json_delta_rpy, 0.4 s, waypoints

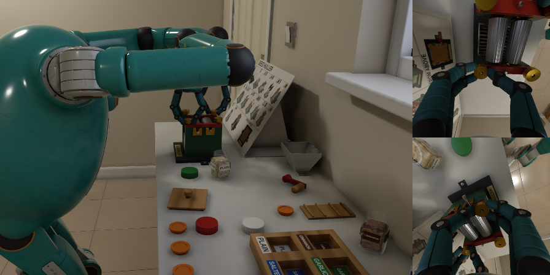R 401 -38 954, 3 1 -100, -73 69 -1, 16, tips 0 -18 145, 12 16 146, -12 15 145. L 523 24 955, -4 -2 -100, -94 34 3, 15, tips 0 18 145, 12 -15 146, -12 -14 146. Base. Camera -103 -1102 1284, 45 84 -32, 89 -46 2

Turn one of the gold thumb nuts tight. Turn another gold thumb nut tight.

{"right": {"position": {"x": -0.9, "y": 0.1, "z": 1.5}, "rotation": {"roll": 0.6, "pitch": 0.5, "yaw": -28.4}, "grip": 0.12, "thumb": {"thumb_x": 0.0, "thumb_y": -1.0, "thumb_z": 0.0}, "index": {"index_x": 0.0, "index_y": 1.2, "index_z": 0.2}, "middle": {"middle_x": 0.0, "middle_y": 1.3, "middle_z": 0.3}}, "left": {"position": {"x": 1.0, "y": -0.2, "z": 0.2}, "rotation": {"roll": -0.7, "pitch": -0.7, "yaw": -28.4}, "thumb": {"thumb_x": 0.0, "thumb_y": 1.0, "thumb_z": 0.0}, "index": {"index_x": 0.0, "index_y": -0.5, "index_z": -0.7}, "middle": {"middle_x": 0.0, "middle_y": -1.2, "middle_z": 0.0}}}
